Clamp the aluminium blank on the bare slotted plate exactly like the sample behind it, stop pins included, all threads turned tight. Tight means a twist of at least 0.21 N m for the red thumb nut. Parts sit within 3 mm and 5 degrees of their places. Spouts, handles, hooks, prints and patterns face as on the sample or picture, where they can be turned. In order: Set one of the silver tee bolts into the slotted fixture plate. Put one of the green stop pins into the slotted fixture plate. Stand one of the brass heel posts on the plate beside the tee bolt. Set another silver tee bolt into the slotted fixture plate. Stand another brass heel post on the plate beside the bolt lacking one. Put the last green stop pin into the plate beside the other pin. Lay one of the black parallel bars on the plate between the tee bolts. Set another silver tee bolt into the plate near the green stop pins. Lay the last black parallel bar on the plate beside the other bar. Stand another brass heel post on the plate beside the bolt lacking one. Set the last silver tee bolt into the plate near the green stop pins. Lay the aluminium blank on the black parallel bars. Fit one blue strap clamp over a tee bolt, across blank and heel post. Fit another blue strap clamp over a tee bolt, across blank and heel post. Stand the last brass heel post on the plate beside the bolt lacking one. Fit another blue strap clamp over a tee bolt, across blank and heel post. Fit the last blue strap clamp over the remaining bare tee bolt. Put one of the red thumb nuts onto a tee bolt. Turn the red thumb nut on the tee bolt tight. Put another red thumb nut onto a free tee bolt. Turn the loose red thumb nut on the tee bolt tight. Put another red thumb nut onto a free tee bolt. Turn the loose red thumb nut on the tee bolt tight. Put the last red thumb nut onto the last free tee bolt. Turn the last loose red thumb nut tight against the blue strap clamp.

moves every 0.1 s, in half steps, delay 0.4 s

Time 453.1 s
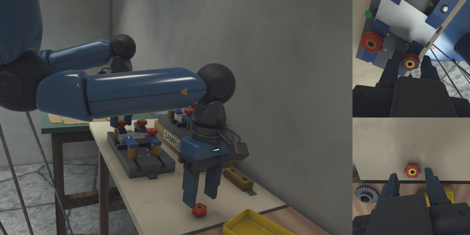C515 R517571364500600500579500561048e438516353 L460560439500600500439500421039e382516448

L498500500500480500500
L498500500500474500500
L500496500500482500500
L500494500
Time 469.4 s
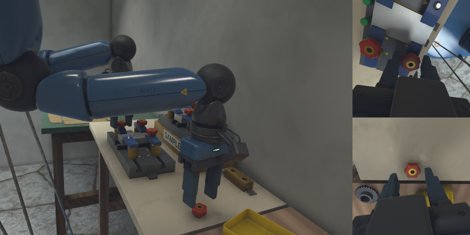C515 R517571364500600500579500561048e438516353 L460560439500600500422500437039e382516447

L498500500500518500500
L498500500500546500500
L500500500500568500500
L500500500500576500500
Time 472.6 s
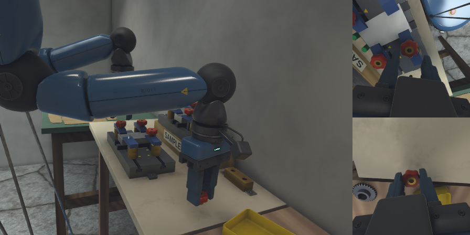C515 R517568364500600500575500566029e438516353 L459554445500600500401500516040e382516448

R424498590500422502500 L474500613502494502500
R424500592502422502500 L475502609502496502500
R424502592502420502500 L479506594502496500500
R424502592502420502500 L483512577502496500500
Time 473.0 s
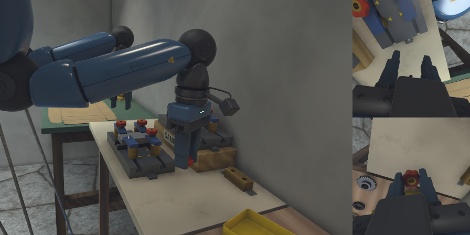C515 R506556376500600500547500588029e433516352 L453552468501600499401501511040e379516447

R426500591502422500500 L488518546
R428500589502424500500 L495518521
R434502578500434502500 L499510508
R446502564500446502500 L500504502
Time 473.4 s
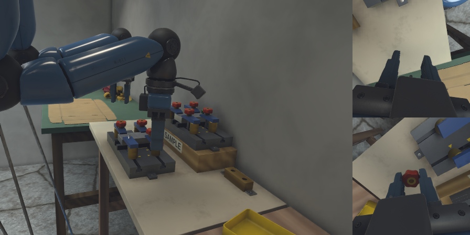C515 R490556396500600499488501599029e428516350 L448553490500600499400501507040e383516448

R464500546502462502500
R480500527502476502500
R490500514
R497500505500496500500
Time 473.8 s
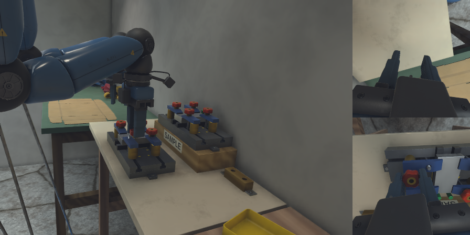C515 R474556414500600499439501580029e429516350 L447556495500600500400500507040e384516449

hold
hold
hold
R500504500
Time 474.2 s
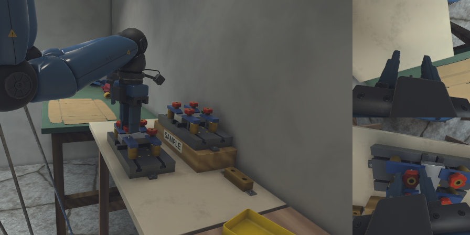C515 R470556419500600500428500569029e431516352 L447557495500600500400500507040e384516449

R500508500
R500508500
R500508500
R500508498
R498508498
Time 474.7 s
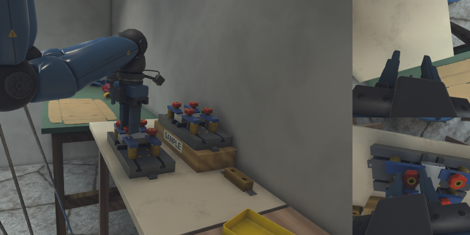C515 R470557419500600500427500569029e431516352 L447557495500600500400500507040e384516449

R498506500
hold
hold
R500502500500550502500
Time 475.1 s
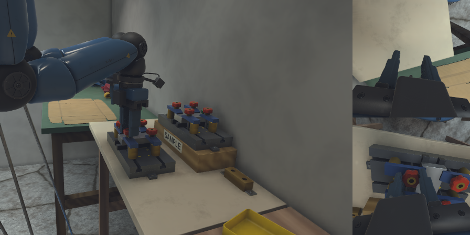C515 R470559419500600500427500569029e431516351 L447556495500600500400500507040e384516449

R500500500500600502500
R500500500500618500500
R498500498500618500500
R498500498500618500500
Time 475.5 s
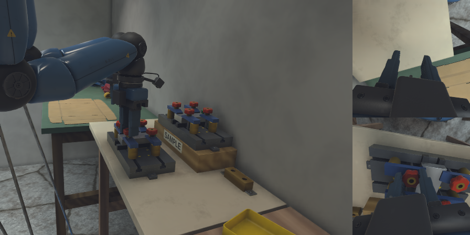C515 R470559419500600500427501569029e431516351 L447556495500600500400500507040e384516449

R498500500500616500500
R500500500500618500500
R500500500500618502500
R500500500500618502500
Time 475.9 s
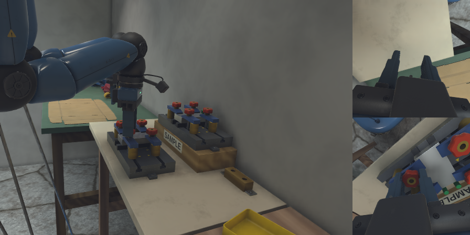C515 R470559419500600500512500599029e431516351 L447557495500600500400500507040e384516449

R500500500498616500500
R500500500498616500500
R500500498500618500500
R500500498500618500500
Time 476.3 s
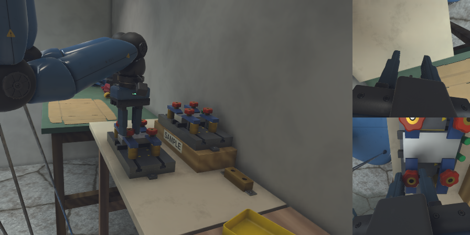C515 R470559419500600500585500552029e431516351 L447556495500600500400500507040e384516449

R500500500500618500500
R498500500498618500500
R498500500498616500500
R500500500500616500500
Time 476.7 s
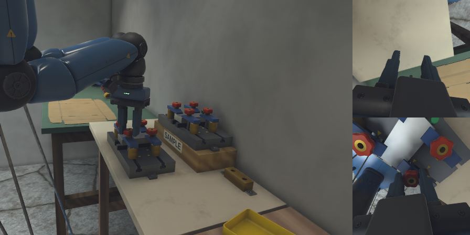C515 R470559419500600500597500477029e431516351 L447557495500600500400500507040e384516449

R500500498500618502500
R500500498500618502500
R498500498500618500500
R498500500500618500500
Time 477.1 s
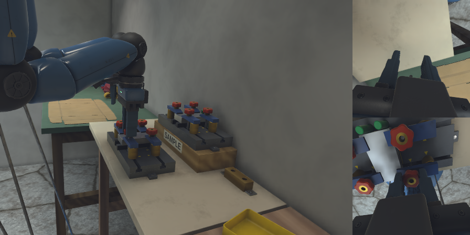C515 R470559419500600500533500405029e431516351 L447557495500600500400500507040e384516449

R498500500500618502500
R498500500500618502500
R498500500498616502500
R498500500500616502500
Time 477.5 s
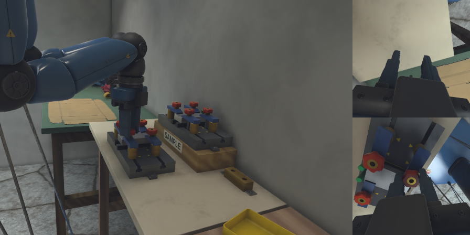C515 R471559419500600500456501410029e430516351 L447557495500600500400500507040e384516449

R498500498500610502510
R498500498500570502500
R498500498500516502500
R498500498498454500500
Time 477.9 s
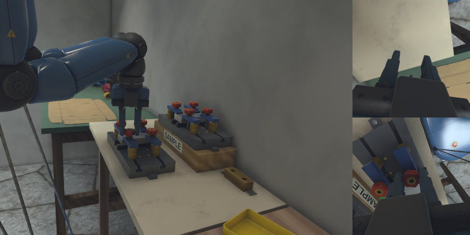C515 R471559419500600500402500478029e431516351 L447557495500600500400500507040e384516449

R498500500498406500500
R500500502500386502500
R500500500500384502500
R500500500500382500500
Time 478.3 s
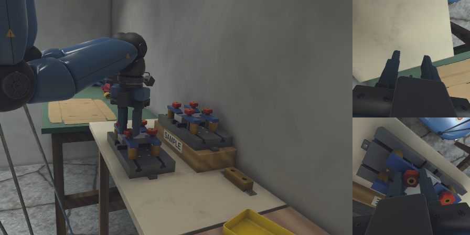C515 R470559419500600500403500524035e430516351 L447557495500600500400500507040e384516449

R500498500500382500500
R500498500500382500500
R500498500500384500500
R500500500500384500500
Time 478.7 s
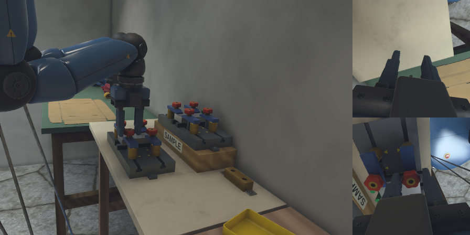C515 R470559419500600500412500452039e431516351 L447557495500600500400500507040e384516449

R500500500500382500500
R500500500500382500500
R500500500500382502500
R500500500500384502500
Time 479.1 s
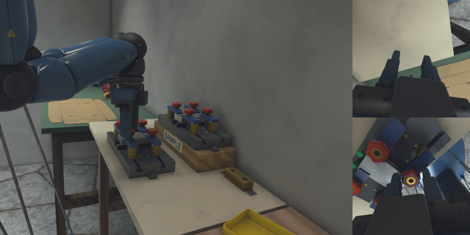C515 R470559419500600500493500400039e431516351 L447556495500600500400500507040e384516449

R500498500500384500500
R500498500500382500500
R500500500500382500500
R500500500500384500500
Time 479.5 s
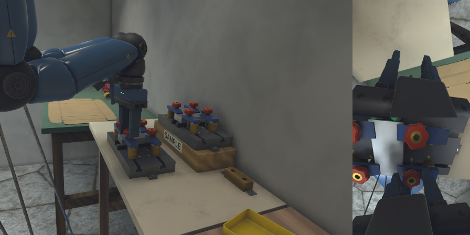C515 R470559419500600500566500425039e431516351 L447556495500600500400500507040e384516449

R500500500500382500500
R500498500502382500500
R500498500502382500500
R500500498500384500500
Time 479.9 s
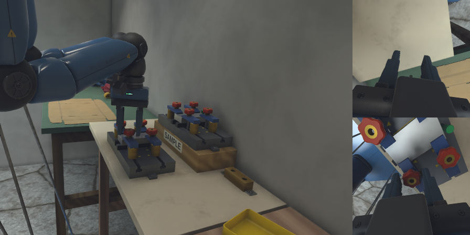C515 R470559419500600500599500516039e431516352 L447557495500600500400500507040e384516449

R500500500500384500500
R500500500500382500500
R500500500500382500500
R500498500500382500500
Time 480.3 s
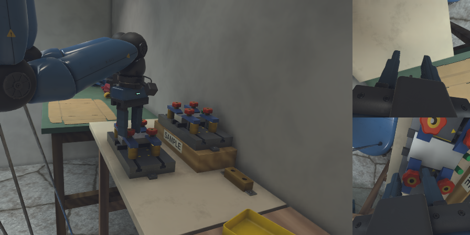C515 R470559419500600500549500587039e431516351 L447556495500600500400500507040e384516449

R500498500502392500460
R500500500502432500500
R500500500500482500500
R500500500500544500500
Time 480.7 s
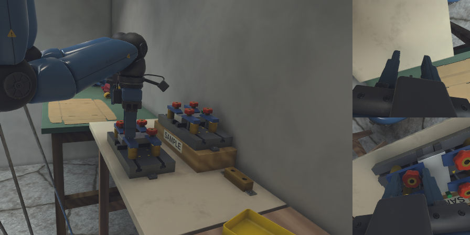C515 R470559419500600500462500593039e431516351 L447557495500600500400500507040e384516449

R500500500500594500500
R500500500500614500500
R500500500500618500500
R500500500500618500500
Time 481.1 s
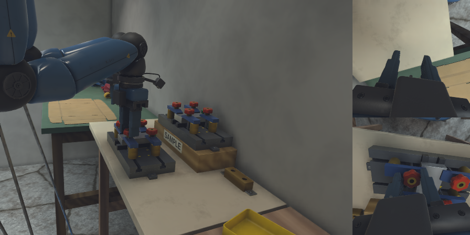C515 R470559419500600500429500571034e431516351 L447556495500600500400500507040e384516449

R500500498498618500500
R500500498498618500500
R498500500500616500500
R498500500500616500500
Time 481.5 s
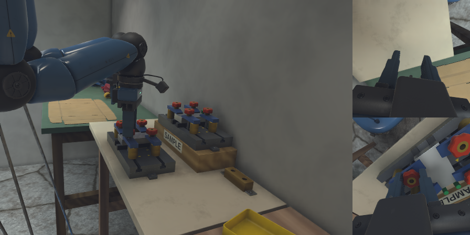C515 R470559419500600501512499599029e431516351 L447557495500600500400500507040e384516449

R498500500500618502500
R500500500500618502500
R500500498500618502500
R498500498500618502500
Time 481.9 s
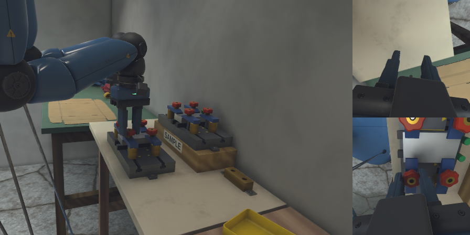C515 R470559419500600500579500562029e430516351 L447557495500600500400500507040e384516449

R498500498498618500500
R498500500498618502500
R498500500500618502500
R498500498500616502500
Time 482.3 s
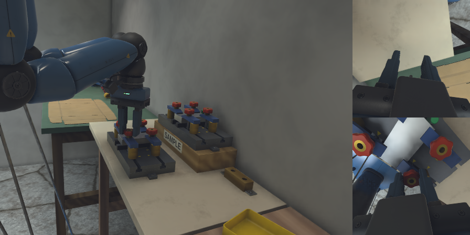C515 R471559419500600501594500466029e430516351 L447557495500600500400500507040e384516449

R498500498500616502500
R498500500500618502500
R498500500500618502500
R498500500500618500500
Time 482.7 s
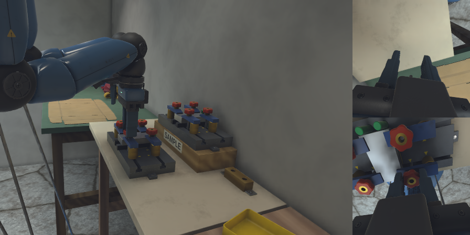C515 R470559419500600500532500405029e431516351 L447557495500600500400500507040e384516449

R498500498500618500500
R500500498500618502500
R500500500500608502500
R498500500498568500500
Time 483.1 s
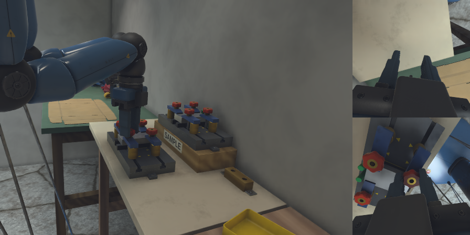C515 R470559419500600500446500416029e430516351 L447557495500600500400500507040e384516449

hold
hold
R500500498500500502500
hold
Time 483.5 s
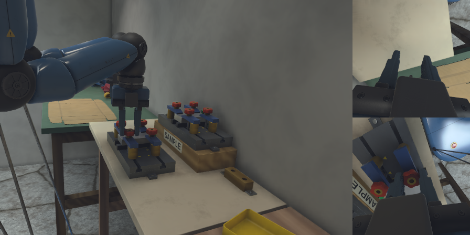C515 R470559419500600500402500482029e430516351 L447557495500600500400500507040e384516449

hold
R498500500500550500500
R498500500500592500510
R500500500500566500500
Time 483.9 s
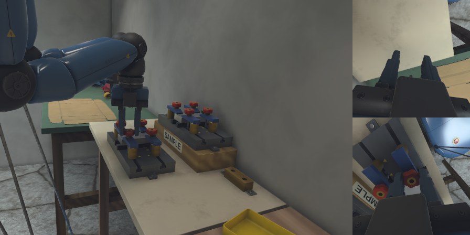C515 R470559419500600500401500486029e430516351 L447557495500600500400500507040e384516449

R500500500500516502500
R500500500500456502500
R500500500500406500500
R500500500500386500500
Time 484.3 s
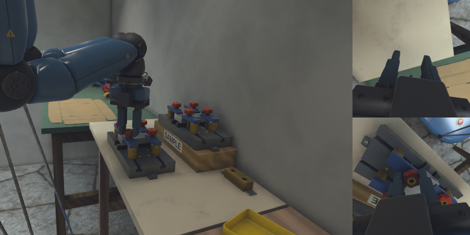C515 R470559419500600500402500521029e430516351 L447557495500600500400500507040e384516449

R500498500500384500500
R500498500500382500500
R500500500500382500500
R500500500500382500500
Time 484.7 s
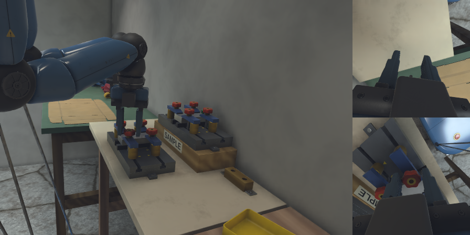C515 R470559419500600500400500495039e430516351 L447557495500600500400500507040e384516449

R500500500500382500500
R500500500500382500500
R500500500500382500500
R500498500500384500500
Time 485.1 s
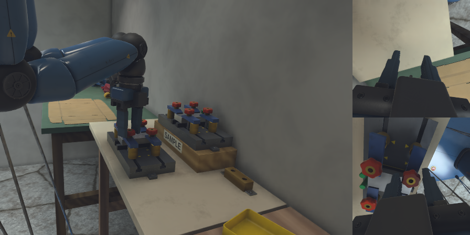C515 R470559419500600500451500413039e431516351 L447556495500600500400500507040e384516449

R500498500500384500500
R500500500500382500500
R500500500500382500500
R498500500500384500500
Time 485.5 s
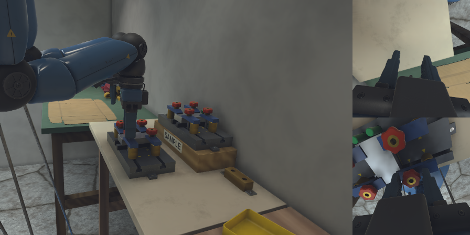C515 R470559419500600500538500407039e431516351 L447557495500600500400500507040e384516449

R498500500500384500500
R500500500500382500500
R500500500500382500500
R500498500500382500500
